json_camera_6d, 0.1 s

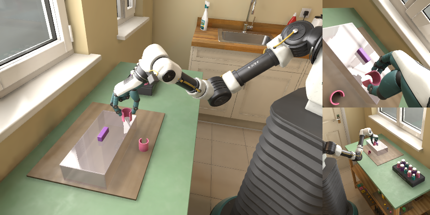R -127 13 793, -5 83 56, -99 4 -14, 31, tips 15 22 124, 24 68 125, 6 68 125, -10 42 56, -22 42 51. Base. Camera 616, 5 -83 -55
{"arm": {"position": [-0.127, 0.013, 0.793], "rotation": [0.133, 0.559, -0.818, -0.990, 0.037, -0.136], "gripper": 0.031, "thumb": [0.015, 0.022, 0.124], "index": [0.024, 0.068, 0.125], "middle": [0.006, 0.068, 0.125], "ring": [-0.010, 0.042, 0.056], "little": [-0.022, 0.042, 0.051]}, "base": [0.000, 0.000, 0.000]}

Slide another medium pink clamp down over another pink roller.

{"arm": {"position": [-0.134, -0.015, 0.824], "rotation": [0.303, 0.536, -0.788, -0.952, 0.133, -0.276], "gripper": 0.016, "thumb": [0.016, 0.035, 0.122], "index": [0.023, 0.061, 0.124], "middle": [0.006, 0.063, 0.124], "ring": [-0.010, 0.042, 0.057], "little": [-0.021, 0.041, 0.052]}, "base": [0.000, 0.000, 0.000]}
